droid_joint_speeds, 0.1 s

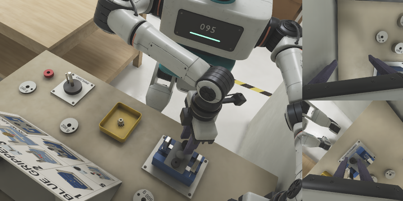R joints 110 1 -101 76 -68 86 137, 452 55 95, 0 0 -100, 91 42 0, 39. L joints 85 15 -46 42 53 -113 17, 626 241 99, 0 0 -100, 0 -100 0, 128. Torso joints 240. Camera 811 6 702, -60 -13 -79, -34 93 10

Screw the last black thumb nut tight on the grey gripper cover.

[0.13, 0.00, 0.11, -0.08, 0.10, 0.17, -0.09, 0.70, 0.00, 0.00, 0.00, 0.00, 0.00, 0.00, 0.00, 0.00, 0.000]
